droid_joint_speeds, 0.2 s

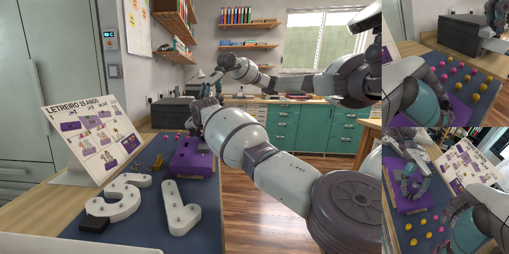R joints 105 67 -57 112 89 -72 2, 698 -296 216, 1 0 -100, 77 64 1, 40, tips 22 28 153, 34 88 155, 9 89 155. L joints 91 32 -60 100 79 -56 34, 729 -99 77, -31 -50 -81, -83 56 -3, 7, tips 22 -38 153, 23 -77 155, 8 -53 89. Torso joints 387. Base. Camera 683 716 354, 12 -96 -27, -99 -13 0

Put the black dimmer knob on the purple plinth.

[0.00, 0.00, 0.00, 0.00, 0.00, 0.00, 0.00, 0.67, 0.000, 0.000, 0.000, 0.000, 0.000, 0.000, 0.000, 0.000, 0.000, 0.12, -0.02, -0.06, 0.08, -0.18, -0.11, 0.12, 1.00, -0.001, 0.009, 0.002, 0.001, -0.005, 0.003, 0.000, 0.003, -0.009, 0.000, 0.000, 0.000, 0.00]
